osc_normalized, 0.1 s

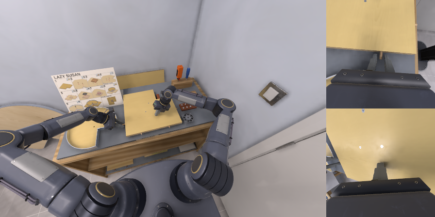R 510 -83 73, 0 43 -90, 1 -90 -43, 0. L 494 174 52, 2 -57 -82, -100 -3 0, 20. Base. Head -14 52. Camera 43 -18 739, 60 -15 -79, -24 -97 0

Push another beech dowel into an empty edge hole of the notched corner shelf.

[0.000, 0.000, 0.000, 0.000, 0.000, 0.000, 1.00, -0.001, 0.041, -0.003, 0.037, 0.005, 0.000, 0.63, 0.000, 0.000, 0.000, 0.000, 0.000]
